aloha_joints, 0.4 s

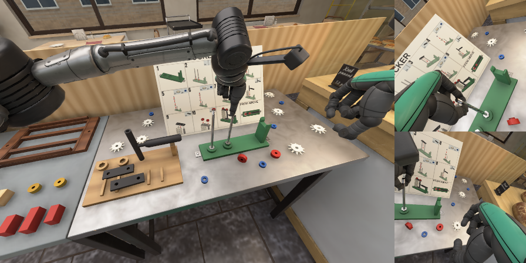R joints 94 77 -50 136 77 -89 69, 459 -217 214, 2 18 -98, 99 -17 -1, 15, tips 17 25 106, 17 68 108, 6 44 74, -10 40 66, -21 40 59. L joints 117 23 -88 99 67 -79 69, 568 -36 167, 0 -1 -100, -99 16 0, 0, tips 15 -36 124, 17 -54 126, 6 -45 62, -10 -42 56, -22 -41 51. Torso joints 134. Base. Head 8 28. Camera 211 13 411, 71 12 -69, 13 -99 -4
[2.043, 0.405, -1.542, 1.733, 1.165, -1.387, 1.211, 0.00, 0.015, -0.036, 0.124, 0.017, -0.054, 0.126, 0.006, -0.045, 0.062, -0.010, -0.042, 0.056, -0.022, -0.041, 0.051, 1.637, 1.343, -0.878, 2.368, 1.352, -1.547, 1.204, 0.16, 0.017, 0.025, 0.106, 0.017, 0.068, 0.108, 0.006, 0.044, 0.074, -0.010, 0.040, 0.066, -0.021, 0.040, 0.059, 0.134, 0.000, 0.000, 0.000, 0.140, 0.484]

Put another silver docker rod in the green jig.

[2.036, 0.421, -1.547, 1.765, 1.155, -1.387, 1.228, 0.00, 0.016, -0.043, 0.122, 0.018, -0.045, 0.123, 0.006, -0.045, 0.062, -0.010, -0.042, 0.056, -0.021, -0.041, 0.051, 1.637, 1.343, -0.878, 2.368, 1.352, -1.547, 1.204, 0.17, 0.017, 0.025, 0.106, 0.017, 0.068, 0.107, 0.006, 0.044, 0.074, -0.010, 0.040, 0.066, -0.021, 0.040, 0.059, 0.134, 0.000, 0.000, 0.000, 0.140, 0.484]
